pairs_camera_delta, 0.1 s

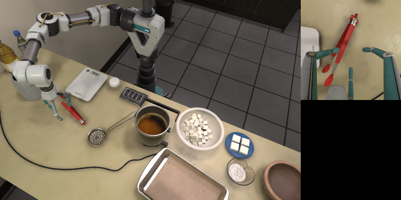R -475 57 1146, -3 57 82, -73 55 -41, 88, tips 0 -51 200, 44 25 199, -44 25 199. Base. Camera 1040, 3 -57 -82

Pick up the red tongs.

position x=+5 y=+2 z=-17 rotation rx=-0.2 ry=-0.4 rz=-0.3 grip=+1 thumb thumb_x=+0 thumb_y=+0 thumb_z=+0 index index_x=+0 index_y=+0 index_z=+0 middle middle_x=+0 middle_y=+0 middle_z=+0 | base forward=+0 left=+0 turn_left=+0.0
